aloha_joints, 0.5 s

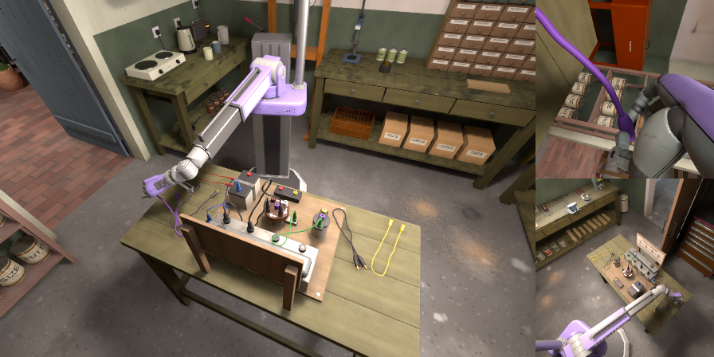R joints 21 80 236 -66 -55 22, 734 -444 956, -38 -71 -59, 85 -52 7, 0, tips 18 35 104, 19 60 104, 7 32 71, -8 29 64, -17 31 57. Torso joints 706. Base. Camera 1377 167 1762, -69 -10 -72, -12 99 -2
[0.364, 1.394, 0.236, -1.152, -0.958, 0.378, 0.00, 0.018, 0.035, 0.104, 0.019, 0.060, 0.104, 0.007, 0.032, 0.071, -0.008, 0.029, 0.064, -0.017, 0.031, 0.057, 0.706, 0.000, 0.000, 0.000]

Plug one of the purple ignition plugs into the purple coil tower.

[0.331, 1.535, 0.221, -1.157, -0.944, 0.345, 0.00, 0.019, 0.045, 0.097, 0.021, 0.048, 0.096, 0.007, 0.033, 0.071, -0.008, 0.029, 0.063, -0.017, 0.031, 0.057, 0.706, 0.000, 0.000, 0.000]
